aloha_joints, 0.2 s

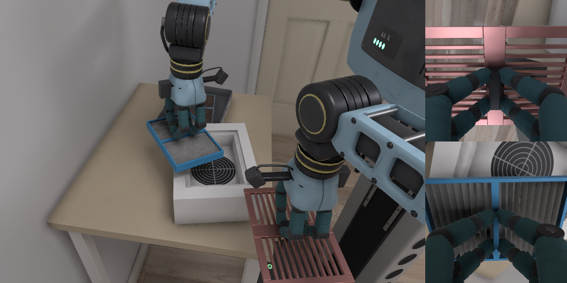R joints 90 45 -100 110 83 -78 -38, 451 -150 145, 6 1 -100, -23 97 0, 0, tips 19 -8 129, 19 7 130, -19 7 130, -19 -7 130. L joints 81 48 -95 132 -102 85 -18, 331 121 141, -1 -1 -100, -21 -98 1, 4, tips 19 9 130, 19 -12 129, -19 -11 129, -19 10 131. Torso joints 737. Base. Camera 551 350 543, -24 -73 -64, -96 28 4
[1.413, 0.838, -1.650, 2.298, -1.777, 1.489, -0.308, 0.04, 0.019, 0.009, 0.130, 0.019, -0.012, 0.129, -0.019, -0.011, 0.129, -0.019, 0.010, 0.131, 1.565, 0.794, -1.747, 1.918, 1.454, -1.363, -0.660, 0.00, 0.019, -0.008, 0.129, 0.019, 0.007, 0.130, -0.019, 0.007, 0.130, -0.019, -0.007, 0.130, 0.737, 0.000, 0.000, 0.000]

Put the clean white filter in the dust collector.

[1.413, 0.838, -1.650, 2.298, -1.777, 1.489, -0.308, 0.00, 0.019, -0.023, 0.107, 0.019, 0.031, 0.088, -0.019, 0.030, 0.091, -0.019, -0.032, 0.098, 1.544, 0.797, -1.744, 2.073, 1.405, -1.372, -0.234, 0.00, 0.019, 0.022, 0.108, 0.019, -0.037, 0.088, -0.019, -0.036, 0.089, -0.019, 0.036, 0.090, 0.738, 0.000, 0.000, 0.000]
